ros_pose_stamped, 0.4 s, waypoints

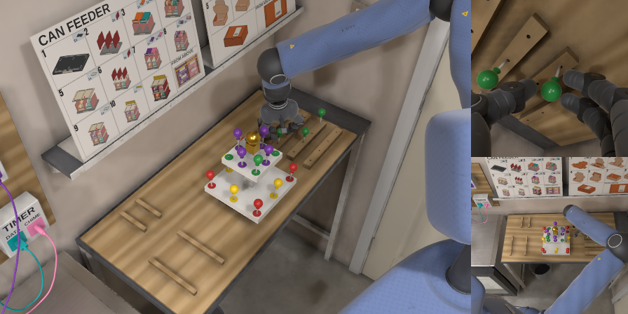R 845 -163 89, 26 -26 -93, 34 93 -17, 28, tips 0 -26 176, 15 25 178, -15 25 178. Base. Camera -127 400 1091, 65 -27 -71, -38 -93 1
pose: {position: {x: 0.8447, y: -0.1634, z: 0.0886}, orientation: {x: 0.156, y: 0.970, z: -0.110, w: 0.153}}
gripper: {position: 0.0283}
thumb: {thumb_x: 0.0000, thumb_y: -0.0261, thumb_z: 0.1765}
index: {index_x: 0.0152, index_y: 0.0248, index_z: 0.1779}
middle: {middle_x: -0.0152, middle_y: 0.0246, middle_z: 0.1778}
base: {forward: 0.0000, left: 0.0000, turn_left: 0.000}

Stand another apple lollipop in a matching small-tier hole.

pose: {position: {x: 0.8452, y: -0.1631, z: 0.0911}, orientation: {x: 0.156, y: 0.970, z: -0.109, w: 0.153}}
gripper: {position: 0.0246}
thumb: {thumb_x: 0.0000, thumb_y: -0.0221, thumb_z: 0.1765}
index: {index_x: 0.0152, index_y: 0.0209, index_z: 0.1778}
middle: {middle_x: -0.0152, middle_y: 0.0207, middle_z: 0.1778}
